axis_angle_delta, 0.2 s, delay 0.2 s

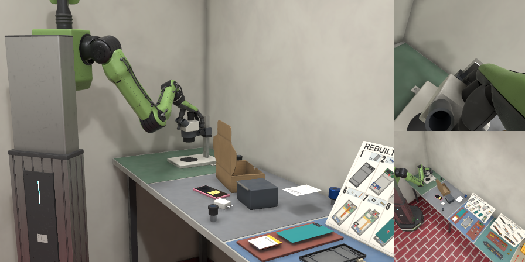R 504 -369 188, -1 -4 -100, 72 -69 2, 96, tips 16 -12 123, 21 106 124, 4 106 126, -13 107 121. Base. Camera -1427 -1038 561, 93 30 -19, 31 -95 0

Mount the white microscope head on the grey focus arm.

position: 0.0 -0.1 0.8; thumb: 0.0 0.0 0.0; index: 0.0 0.0 0.0; middle: 0.0 0.0 0.0; ring: 0.0 0.0 0.0
base: 0.0 0.0 0.0
